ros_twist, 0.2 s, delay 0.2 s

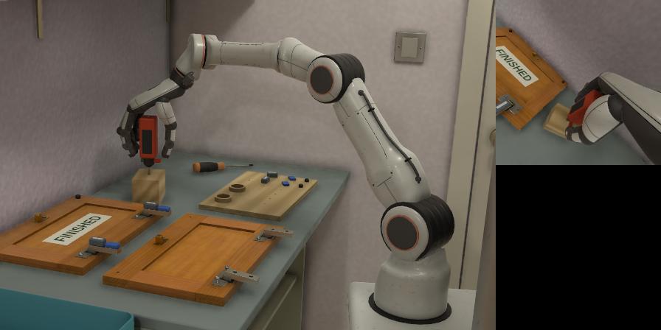R 707 -359 938, 0 0 -100, 100 1 0, 65, tips 22 23 177, 30 109 178, 6 110 178, -18 111 173, -39 113 155. Camera 274 1383 1391, 10 -96 -26, -99 -11 3

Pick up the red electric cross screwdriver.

twist: {linear: {x: 0.000, y: 0.000, z: 0.000}, angular: {x: 0.00, y: 0.00, z: 0.00}}
gripper: {position: 0.051}
thumb: {thumb_x: 0.001, thumb_y: 0.017, thumb_z: 0.000}
index: {index_x: 0.000, index_y: -0.017, index_z: 0.000}
middle: {middle_x: 0.000, middle_y: -0.017, middle_z: 0.000}
ring: {ring_x: 0.000, ring_y: -0.022, ring_z: 0.000}
little: {little_x: 0.000, little_y: -0.017, little_z: 0.000}
